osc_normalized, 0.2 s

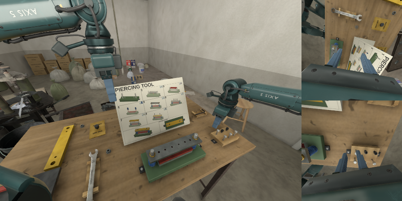R 562 -220 96, 0 1 -100, 80 -59 -1, 28. L 372 214 320, 1 -1 -100, 82 57 0, 58. Base. Camera 117 21 472, 83 20 -53, 23 -97 0

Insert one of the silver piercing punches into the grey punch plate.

[0.045, 0.001, -0.062, 0.001, 0.001, 0.058, 0.50, -0.019, 0.174, 0.146, 0.003, -0.002, -0.002, -0.05, 0.000, 0.000, 0.000]
